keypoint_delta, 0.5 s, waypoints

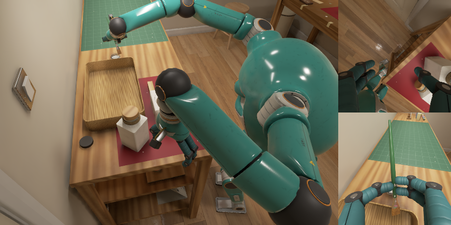R -280 576 1045, -30 62 73, 90 -6 43, 2, tips 0 -11 129, 12 8 131, -12 9 130. L 9 525 340, 0 100 0, -80 0 59, 85, tips 0 52 145, 12 -50 146, -12 -51 147. Base. Camera 1542, 0 74 68, 100 0 0

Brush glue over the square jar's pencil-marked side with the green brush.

R458515564451474486437474490t500515489i500486491m500488494 L500500501495499501504499498t500500500i500500500m500500500 B500500500
